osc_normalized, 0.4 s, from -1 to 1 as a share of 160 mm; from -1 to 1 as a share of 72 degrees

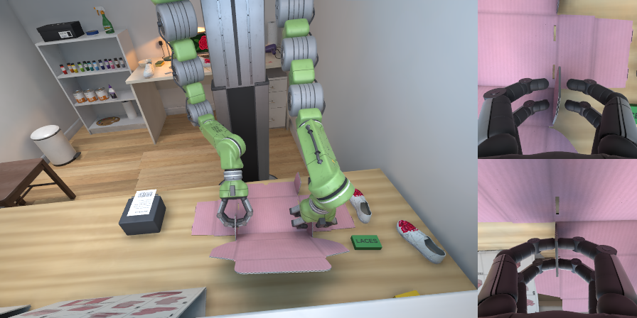R 565 -69 56, 67 -4 -74, 6 100 0, 0, tips 19 -8 129, 18 6 129, -18 6 131, -18 -8 131. L 570 165 54, -31 1 -95, 5 100 0, 24, tips 18 20 131, 18 -20 130, -18 -20 131, -18 20 131. Base. Camera 983 -28 683, -77 -1 -64, 6 99 -9

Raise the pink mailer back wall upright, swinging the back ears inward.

[0.001, 0.002, 0.000, 0.004, -0.003, -0.003, 1.00, 0.000, -0.004, 0.011, 0.000, 0.004, 0.013, 0.000, 0.000, 0.000, 0.000, 0.007, -0.006, -0.001, 0.001, -0.008, 0.000, 0.000, 0.000, 0.84, 0.000, -0.016, 0.000, 0.000, 0.028, 0.000, 0.000, 0.028, 0.000, 0.000, -0.028, 0.000, 0.000, 0.000, 0.000]
